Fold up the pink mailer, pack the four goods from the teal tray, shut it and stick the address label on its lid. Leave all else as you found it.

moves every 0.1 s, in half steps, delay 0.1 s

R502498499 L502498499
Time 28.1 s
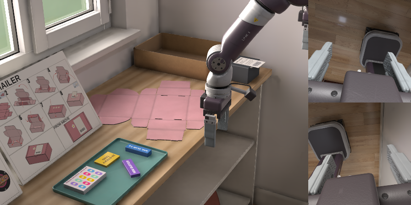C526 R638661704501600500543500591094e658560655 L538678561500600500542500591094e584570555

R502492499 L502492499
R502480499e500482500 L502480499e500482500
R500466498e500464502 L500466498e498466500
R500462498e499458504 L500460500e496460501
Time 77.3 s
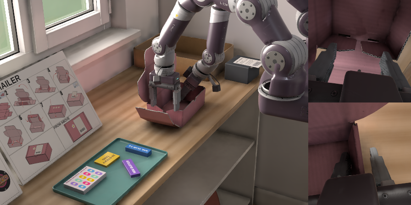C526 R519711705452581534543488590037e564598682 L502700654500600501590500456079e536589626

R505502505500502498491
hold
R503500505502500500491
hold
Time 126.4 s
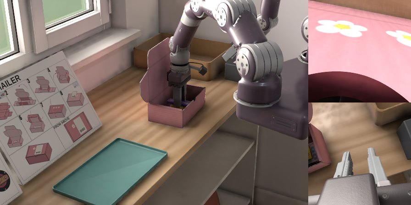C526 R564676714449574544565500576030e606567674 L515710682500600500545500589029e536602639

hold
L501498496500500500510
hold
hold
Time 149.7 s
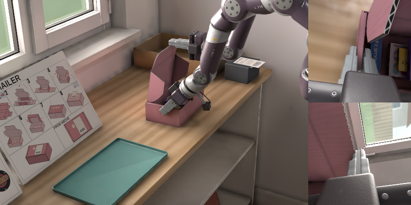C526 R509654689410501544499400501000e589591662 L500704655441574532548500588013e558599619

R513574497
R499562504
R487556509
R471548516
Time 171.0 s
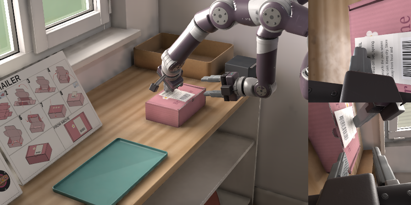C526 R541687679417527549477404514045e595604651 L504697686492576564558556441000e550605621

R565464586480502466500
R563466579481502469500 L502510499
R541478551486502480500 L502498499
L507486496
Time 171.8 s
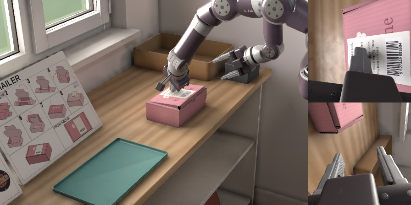C526 R553681694426550545457413526060e601584667 L512695681492576564558556441000e553597620

L507520498
L502522499
L502514499
L502512499
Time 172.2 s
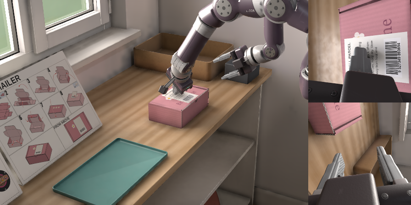C526 R553681694426550545458413526060e601584667 L512697681492576564557557441000e552599620

L502500499
L507488496
L534486480
L558488465
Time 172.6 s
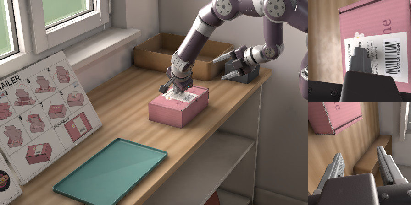C526 R553681694426550545457413526060e601584667 L514696680492577564558556440000e553596619

L548500471
L522512487
L504520499
L500520500
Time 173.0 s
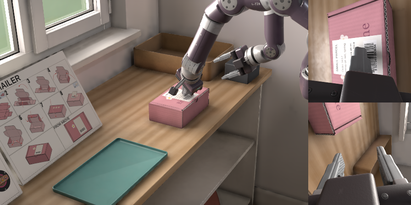C526 R553681694426550545457413526060e601584667 L520697676492576564558556440000e555595618

L502514499
hold
hold
L502512499
hold
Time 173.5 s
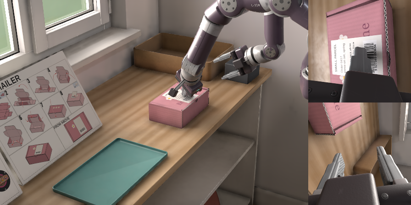C526 R553681694426550545458413526060e601584667 L520698676492576564557556441000e555595618

L502502499
L502486499
L499466479498500500515
L491450446
L487444419500500500525
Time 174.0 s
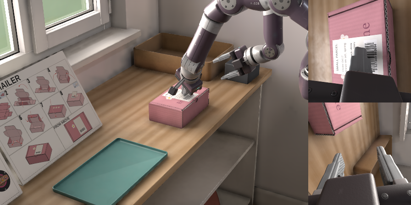C526 R553681695426550545457413526060e601584667 L520694674492577564558556440015e555589615

L487444410
L487446410500500500515
L485448410
L485448410500502498515
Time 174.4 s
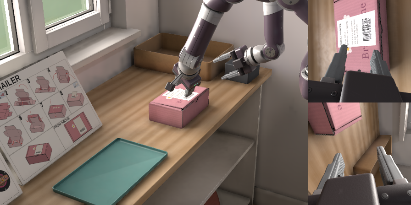C526 R553681694426550545457413526060e601584667 L517682655491576564558556441045e554578602

L485446412
L490458432
L497478464
hold
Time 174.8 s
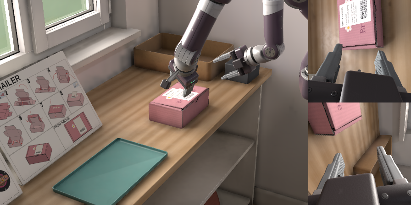C526 R553681694426550545457413526060e601584667 L514673639492576564558556441060e554571593

L502500500498500500500
hold
hold
L504514542500500500481
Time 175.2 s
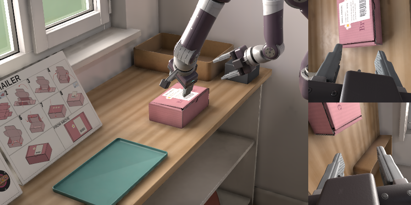C526 R553681694426550545457413526060e601584667 L514673639493577564558555440060e554571593

L506530586500500500463
L506540609
L506540609500498502484
L508540607
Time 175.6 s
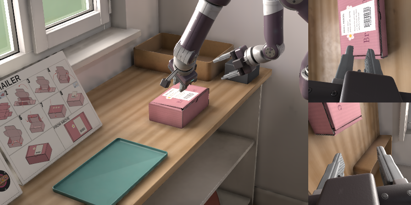C526 R553681694426550545457413526060e601584667 L514680656493577563558555440009e553579606

L509538603501498502495
L508544582
L508550558
L506546532
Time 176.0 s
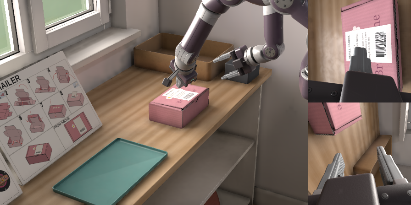C526 R553681694426550545457413526060e601584667 L516690675492577563558555440000e554591617

L502536515
L501532504
L502526500
hold
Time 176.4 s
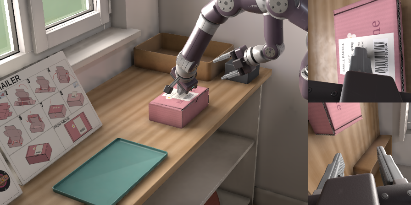C526 R553681694426550545457413526060e601584667 L516697679492577564558556441000e554597619

hold
L503502497
L503490497
L502480499
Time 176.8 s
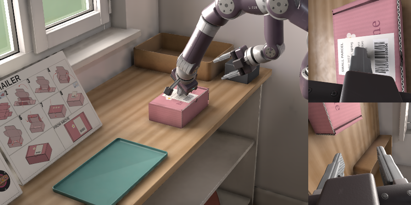C526 R553681694426550545457413526060e601584667 L516697679491576564558556441000e554596619

L509472496
L538480479
L561494463
L548510471
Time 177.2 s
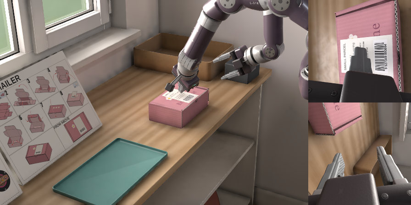C526 R553681694426550545457413526060e601584667 L521694676491577564558556441000e557590617

L521522489
L505528497
L500526500
L502514499
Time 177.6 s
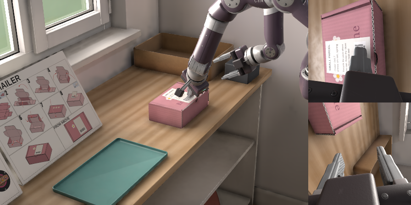C526 R553681694426550545457413526060e601584667 L525698673492576564558556441000e557593617

hold
hold
L503508497
L502504499
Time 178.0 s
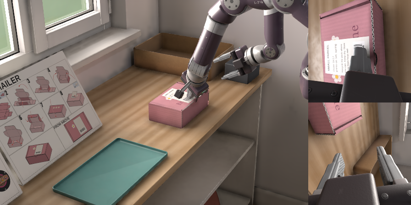C526 R553681694426550545457413526060e601584667 L525698674491576564558557441000e557594617

L502500499
L502496499
L502488499
L503478497
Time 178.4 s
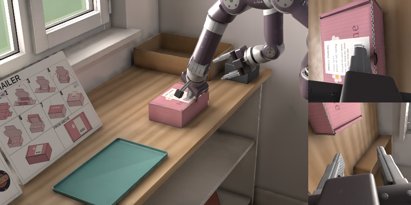C526 R553681694426550545457413526060e601584667 L525697673492577564558556441000e558592617

L500460490
L498446475500500500521
L491442444
L482446413500500500529
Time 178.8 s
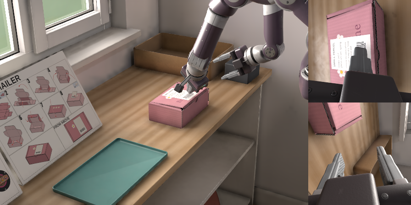C526 R553681694426550545457413526060e601584667 L525689670491577564558556441021e558583612

L476450395
L475450391500500498519
L477448391
L480452398
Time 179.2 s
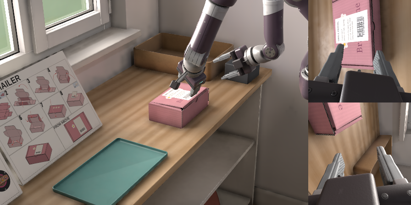C526 R553681694426550545457413526060e601584667 L520678648491576564558556441060e556572597

L487470435
hold
hold
hold
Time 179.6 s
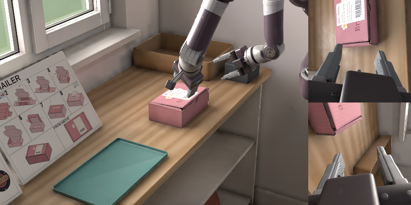C526 R553681694426550545457413526060e601584667 L518673637492576564559556441060e556569592

hold
hold
hold
L502496500
hold
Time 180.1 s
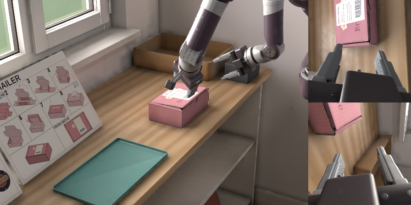C526 R553681694426550545457413526060e601584667 L517673637492577564559556441060e556569592

hold
hold
L504520534500500500477
L505542569500500500460
L509554589500500500465
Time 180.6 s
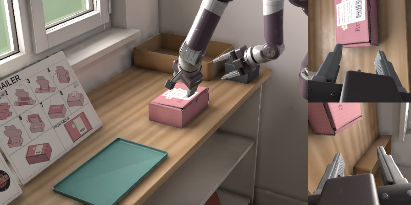C526 R553681694426550545457413526060e601584667 L518676642492577564559555441034e555573597

L507554588500500502480
L506554574
L506552557
L504548532
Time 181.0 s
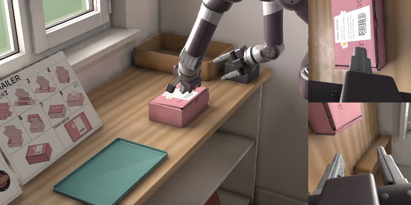C526 R553681694426550545457413526060e601584667 L518688659492577564558555440000e553584608

L503542511
L502534500
L503524497
L505516497
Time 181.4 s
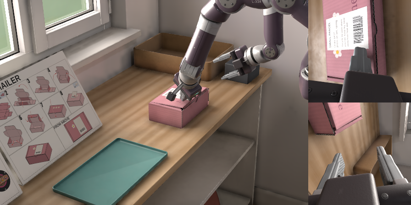C526 R553681694426550545457413526060e601584667 L518696662492577564558556441000e552591610

L505512497
L507510496
L507508496
L507508496
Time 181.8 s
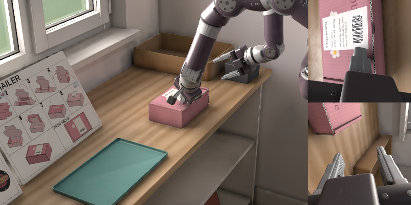C526 R553681694426550545457413526060e601584667 L519698661491576564558556441000e552593609

hold
hold
L507502498
L507498496
L507492498
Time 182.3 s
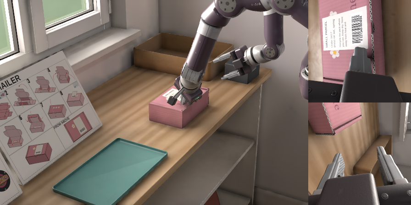C526 R553681694426550545457413526060e601584667 L519698661491576564558556441000e552592609

L505484497
L502474499
L502468500
L502476500
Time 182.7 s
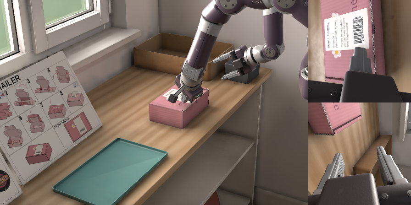C526 R553681694426550545457413526060e601584667 L519694661491577564558556441000e553588609

hold
hold
hold
hold
L499474469500500500520
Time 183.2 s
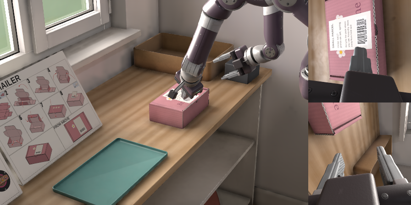C526 R553681694426550545457413526060e601584667 L519692661491577564558556441000e554587609

L496448439500500500540
L494436424
L494438424500500500533
L494438424
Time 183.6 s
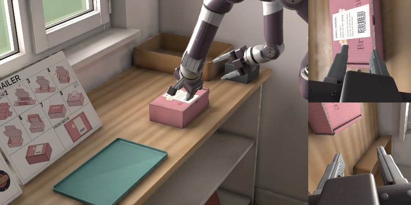C526 R553681694426550545457413526060e601584667 L518683649491576564558556441054e554576599

L495442431
L498462456
hold
hold
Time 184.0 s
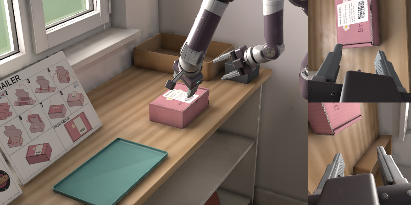C526 R553681694426550545457413526060e601584667 L518673637491577564558556441060e556569592

hold
hold
hold
hold
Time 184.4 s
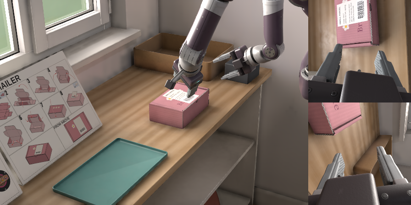C526 R553681694426550545457413526060e601584667 L517673637491577564558556441060e556569592

hold
hold
hold
hold
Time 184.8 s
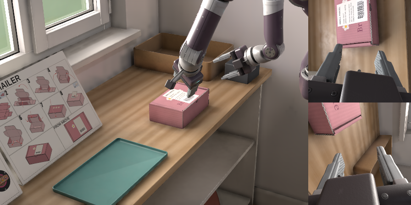C526 R553681694426550545457413526060e601584667 L517673637491577564558556441060e556569592

hold
hold
hold
hold
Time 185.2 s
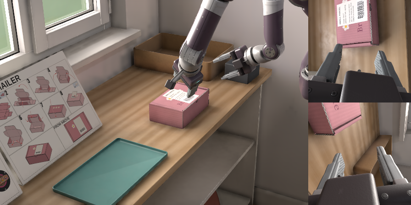C526 R553681694426550545457413526060e601584667 L518673637491577564558556441060e556569592

done
